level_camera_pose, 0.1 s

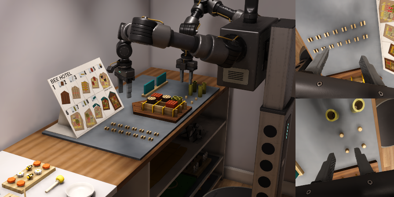R 217 808 2330, 0 100 0, 84 0 -55, 42. L -104 722 1914, 0 100 0, -53 0 85, 68. Base. Camera 1681, 0 36 93, 100 0 0
R554702832500600500584500445042 L474681729500600500447500585068 B500500500

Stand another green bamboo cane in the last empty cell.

R560703845500600500591501458042 L474681728500600500447500585068
